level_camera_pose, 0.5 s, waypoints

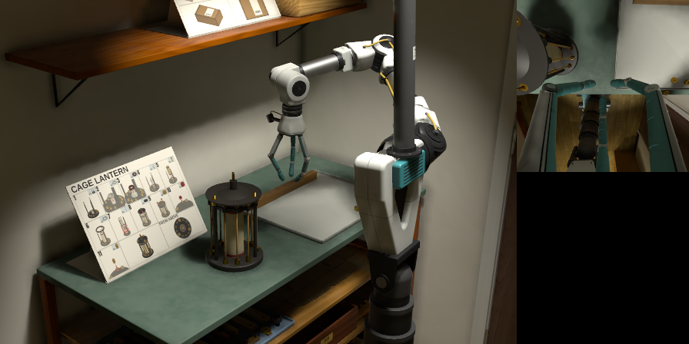R 95 877 2071, -1 100 3, 94 0 35, 34, tips 0 -23 199, 20 12 199, -21 12 200. Base. Camera 1108, 0 38 92, 100 0 0
R524719768499600503594500535034t500500500i500500500m500500500 B500500500

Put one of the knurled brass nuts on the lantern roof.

R567745792496600505596503528034
